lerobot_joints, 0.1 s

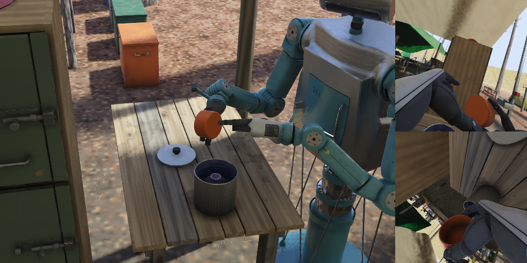R joints 15 11 -6 114 67 -58 132, 520 -78 238, 47 75 46, 31 35 -89, 78, tips 15 0 125, 21 93 126, 4 94 125. L joints 19 21 -31 131 8 -39 79, 477 15 280, 37 -88 -30, -89 -24 -39, 72, tips 15 12 123, 15 -105 124, 6 -44 74. Torso joints 313. Base. Camera 1117 1037 992, -39 -76 -53, -90 44 2
{"right_j1.pos": 15.0, "right_j2.pos": 11.5, "right_j3.pos": -6.1, "right_j4.pos": 114.3, "right_j5.pos": 67.4, "right_j6.pos": -57.7, "right_j7.pos": 132.0, "right_grip.pos": 82, "right_thumb_x.pos": 15.5, "right_thumb_y.pos": 0.3, "right_thumb_z.pos": 124.5, "right_index_x.pos": 21.1, "right_index_y.pos": 93.5, "right_index_z.pos": 125.8, "right_middle_x.pos": 3.9, "right_middle_y.pos": 93.9, "right_middle_z.pos": 125.3, "left_j1.pos": 19.1, "left_j2.pos": 21.0, "left_j3.pos": -30.7, "left_j4.pos": 131.1, "left_j5.pos": 8.2, "left_j6.pos": -39.2, "left_j7.pos": 78.5, "left_grip.pos": 74, "left_thumb_x.pos": 15.3, "left_thumb_y.pos": 11.8, "left_thumb_z.pos": 122.7, "left_index_x.pos": 15.0, "left_index_y.pos": -105.5, "left_index_z.pos": 123.7, "left_middle_x.pos": 6.2, "left_middle_y.pos": -43.9, "left_middle_z.pos": 73.9, "t1.pos": 313.0, "forward.pos": 0.0, "left.pos": 0.0, "turn_left.pos": 0.0}

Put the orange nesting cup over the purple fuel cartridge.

{"right_j1.pos": 13.8, "right_j2.pos": 12.7, "right_j3.pos": -6.5, "right_j4.pos": 116.6, "right_j5.pos": 68.7, "right_j6.pos": -56.0, "right_j7.pos": 136.6, "right_grip.pos": 66, "right_thumb_x.pos": 16.9, "right_thumb_y.pos": 12.3, "right_thumb_z.pos": 124.9, "right_index_x.pos": 20.3, "right_index_y.pos": 84.4, "right_index_z.pos": 126.6, "right_middle_x.pos": 4.1, "right_middle_y.pos": 90.1, "right_middle_z.pos": 125.3, "left_j1.pos": 19.1, "left_j2.pos": 20.9, "left_j3.pos": -30.8, "left_j4.pos": 131.1, "left_j5.pos": 8.1, "left_j6.pos": -39.3, "left_j7.pos": 78.5, "left_grip.pos": 75, "left_thumb_x.pos": 14.9, "left_thumb_y.pos": 12.7, "left_thumb_z.pos": 122.3, "left_index_x.pos": 14.9, "left_index_y.pos": -105.7, "left_index_z.pos": 123.7, "left_middle_x.pos": 6.3, "left_middle_y.pos": -43.9, "left_middle_z.pos": 73.4, "t1.pos": 312.9, "forward.pos": 0.0, "left.pos": 0.0, "turn_left.pos": 0.0}
